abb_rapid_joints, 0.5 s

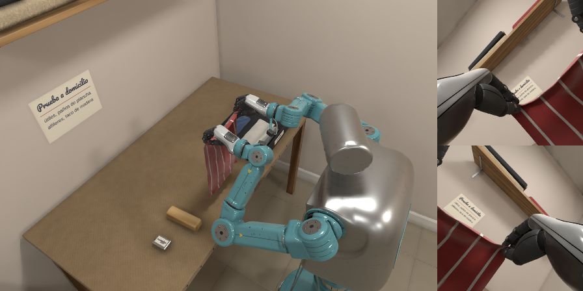R joints 93 31 -60 130 10 -100 66, 546 -104 1228, 78 0 -62, 62 0 78, 0, tips 15 41 123, 22 53 125, 5 52 124. L joints 71 12 -37 130 -8 -102 36, 545 101 1229, 79 0 -62, -62 0 -79, 0, tips 16 -37 126, 22 -50 125, 4 -49 126. Torso joints 268. Base. Camera -3 790 2006, 44 -59 -68, -83 -55 -6
T_ROB_R: MoveAbsJ [92.7,30.6,-60.3,130.1,10.2,-100.5,66.1], vmax, fine, tool0;
T_ROB_R: g_MoveTo 0.0;
T_ROB_R: Set_thumb [15.2,40.6,123.0];
T_ROB_R: Set_index [21.8,52.8,124.8];
T_ROB_R: Set_middle [4.7,52.4,123.6];
T_ROB_L: MoveAbsJ [71.0,11.7,-37.0,130.1,-7.5,-101.7,36.1], vmax, fine, tool0;
T_ROB_L: g_MoveTo 0.0;
T_ROB_L: Set_thumb [15.6,-36.8,126.0];
T_ROB_L: Set_index [21.7,-49.9,125.5];
T_ROB_L: Set_middle [4.2,-48.5,125.6];
Set_torso [267.7];
Set_base [0.0,0.0,0.0];

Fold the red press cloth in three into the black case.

T_ROB_R: MoveAbsJ [94.0,30.0,-59.3,130.6,11.6,-102.0,65.5], vmax, fine, tool0;
T_ROB_R: Set_thumb [16.2,49.2,120.0];
T_ROB_R: Set_index [20.8,45.2,121.8];
T_ROB_R: Set_middle [4.8,51.0,122.9];
T_ROB_L: MoveAbsJ [73.3,12.3,-37.7,130.7,-6.2,-103.6,37.5], vmax, fine, tool0;
T_ROB_L: Set_thumb [16.6,-56.9,118.9];
T_ROB_L: Set_index [20.1,-39.7,122.0];
T_ROB_L: Set_middle [4.7,-42.8,122.7];
Set_torso [266.8];
Set_base [0.0,0.2,0.0];
